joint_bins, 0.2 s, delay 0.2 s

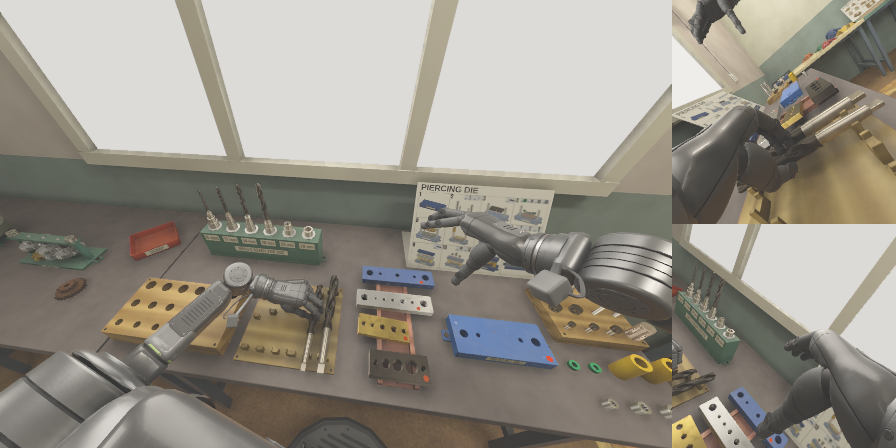R joints 85 57 -80 128 -116 36 -138, 419 -52 303, 18 45 -88, 66 60 44, 96, tips 15 -12 123, 21 106 124, 4 106 125, -13 107 122, -28 104 102. L joints -7 40 -3 103 105 -68 -80, 330 201 31, 13 -51 -85, -21 82 -53, 15, tips 16 -31 124, 24 -61 125, 7 -62 124, -10 -40 61, -21 -40 55. Torso joints 374. Base. Head 21 41. Camera 71 31 626, 70 28 -66, 36 -93 0

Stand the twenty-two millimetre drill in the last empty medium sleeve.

128 128 128 128 128 128 128 255 128 128 128 128 128 128 128 128 128 128 128 128 128 128 128 123 136 144 148 125 134 129 1 128 128 128 128 128 128 128 128 128 128 128 127 128 127 127 128 128 128 128 128 128
